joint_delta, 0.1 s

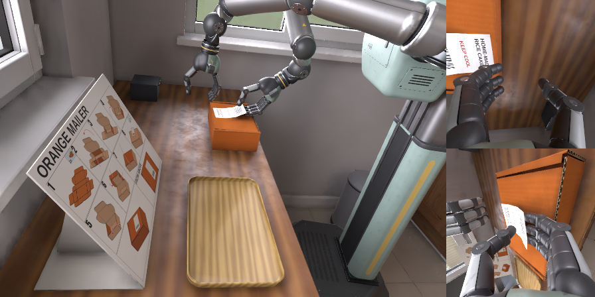R joints 104 9 -130 128 -66 -58 18, 504 -53 906, 74 14 -66, -65 -13 -75, 15, tips 0 -17 145, 23 15 146, 0 16 147, -23 16 146. L joints 102 -13 -125 47 -66 27 -14, 664 -43 937, 12 2 -99, 97 20 12, 60, tips 0 40 145, 23 -38 147, 0 -38 146, -23 -38 147. Torso joints 734. Base. Camera 549 971 1336, 0 -85 -52, -99 -8 12

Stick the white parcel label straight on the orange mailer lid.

R499505497495517500479500t500500500i500500499m500500500r500501500 L500500500501500499500501t500500500i500501499m500500500r500500500 B500500500
